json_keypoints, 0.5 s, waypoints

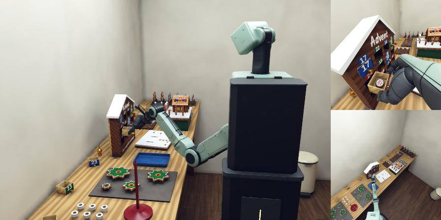R 526 669 1014, -10 67 -74, 99 15 0, 33, tips 18 20 148, 20 91 150, 8 54 76, -13 52 67. Base. Camera -1072 160 1611, 95 17 -28, 17 -98 -2
{"arm": {"points": [538.0, 588.2, 1101.9, 499.8, 664.7, 1013.6, 552.5, 672.6, 1013.7], "thumb": [18.2, 20.3, 148.4], "index": [19.6, 91.4, 149.9], "middle": [7.9, 54.0, 76.0], "ring": [-13.4, 51.5, 67.1]}, "base": [0.0, 0.0, 0.000]}

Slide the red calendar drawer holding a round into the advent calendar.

{"arm": {"points": [538.0, 605.7, 1107.7, 509.1, 677.4, 1013.9, 546.8, 682.4, 1013.9], "thumb": [19.2, 39.3, 145.4], "index": [21.7, 71.9, 145.9], "middle": [7.9, 53.2, 76.5], "ring": [-13.4, 51.8, 67.2]}, "base": [-0.1, 0.0, 0.000]}
